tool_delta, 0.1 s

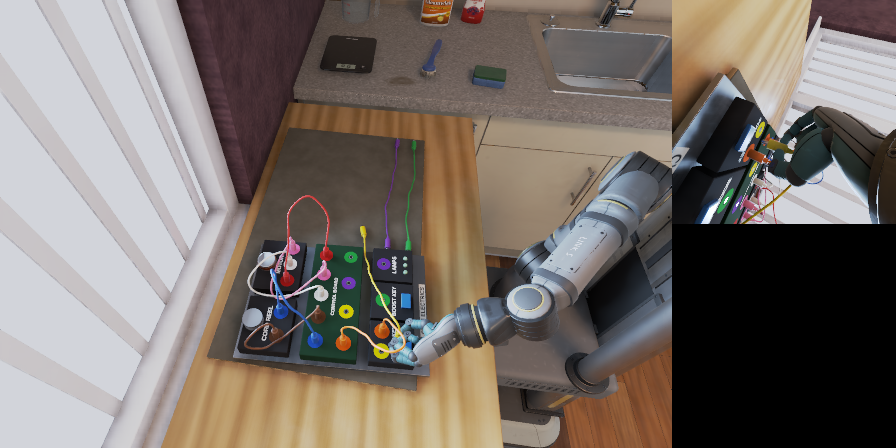R 93 638 258, -64 56 53, -64 0 -77, 3, tips 15 27 91, 16 46 91, 6 38 52. Base. Camera 1623, 0 79 61, 100 1 0

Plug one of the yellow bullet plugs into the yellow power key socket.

R499519511497500498497t500506498i501495497m500500500
